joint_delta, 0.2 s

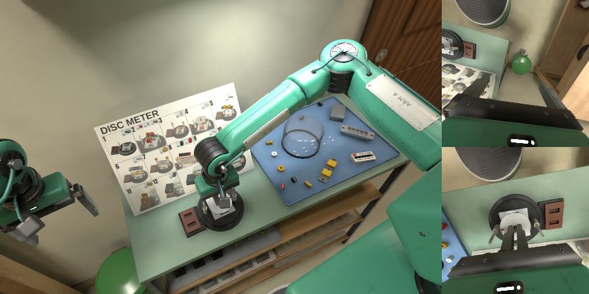R joints 100 3 -106 99 -83 73 -83, 470 103 67, 0 0 -100, 7 100 0, 8. L joints 117 75 -96 110 -76 107 -144, 478 443 271, -1 -1 -100, 0 100 -1, 110. Torso joints 600. Base. Camera 109 242 763, 59 -26 -76, -48 -87 -7

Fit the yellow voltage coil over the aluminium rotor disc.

R504501504501504504499501 B500500500
